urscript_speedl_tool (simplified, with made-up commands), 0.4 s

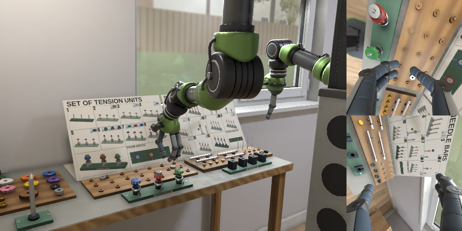R 358 167 1231, -28 72 64, -40 -69 60, 126, tips 0 -75 146, 12 74 147, -12 74 147. L -12 339 1025, 0 100 -1, -71 0 70, 23, tips 0 21 145, 12 -19 147, -12 -20 147. Base. Camera 423, 0 19 98, 100 -2 0

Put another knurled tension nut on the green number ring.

right: speedl(in_tool([-0.001, 0.000, 0.000, 0.00, 0.00, 0.00]), a=5)
right: rq_move(0)
right: set_thumb([0.000, 0.000, 0.000])
right: set_index([0.000, 0.000, 0.000])
right: set_middle([0.000, 0.000, 0.000])
left: speedl(in_tool([-0.100, 0.058, 0.063, 0.00, 0.00, -0.04]), a=5)
left: rq_move(208)
left: set_thumb([0.000, 0.000, 0.000])
left: set_index([0.000, 0.000, 0.000])
left: set_middle([0.000, 0.000, 0.000])
set_base([0.000, 0.000, 0.000])
